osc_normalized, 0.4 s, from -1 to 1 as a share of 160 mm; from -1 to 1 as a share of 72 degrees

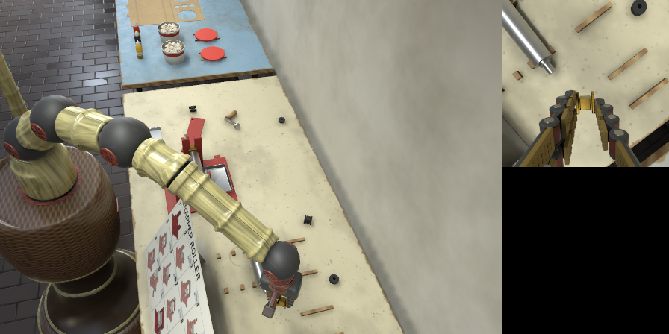R 627 -530 124, 14 10 -98, 81 -58 6, 24. Base. Camera 383 -959 1176, 20 64 -74, 97 -26 4

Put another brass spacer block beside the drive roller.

[-0.131, 0.408, 0.384, -0.076, -0.058, -0.119, 0.76, 0.000, 0.000, 0.000]
